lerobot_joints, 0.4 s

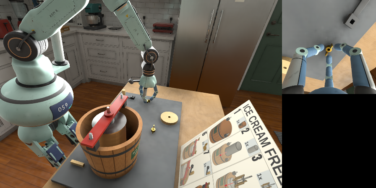R joints -22 42 99 -4 33 -62, 460 199 37, -1 0 -100, 4 100 0, 33, tips 0 -24 147, 22 12 147, -22 13 147. Torso joints 291. Base. Camera 616 -480 499, -23 82 -53, 96 28 2
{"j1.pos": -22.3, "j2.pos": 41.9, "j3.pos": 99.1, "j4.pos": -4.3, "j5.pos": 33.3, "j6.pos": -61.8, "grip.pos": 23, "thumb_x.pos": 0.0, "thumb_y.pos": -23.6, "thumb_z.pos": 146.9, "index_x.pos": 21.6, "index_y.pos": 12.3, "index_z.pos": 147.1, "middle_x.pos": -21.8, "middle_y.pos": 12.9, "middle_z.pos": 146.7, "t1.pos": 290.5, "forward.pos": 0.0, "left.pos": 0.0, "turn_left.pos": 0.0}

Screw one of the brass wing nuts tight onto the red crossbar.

{"j1.pos": -22.2, "j2.pos": 43.3, "j3.pos": 98.8, "j4.pos": -4.4, "j5.pos": 32.1, "j6.pos": -61.7, "grip.pos": 11, "thumb_x.pos": 0.0, "thumb_y.pos": -14.3, "thumb_z.pos": 146.8, "index_x.pos": 14.1, "index_y.pos": 8.4, "index_z.pos": 147.1, "middle_x.pos": -15.6, "middle_y.pos": 8.9, "middle_z.pos": 146.7, "t1.pos": 290.5, "forward.pos": 0.0, "left.pos": 0.0, "turn_left.pos": 0.0}
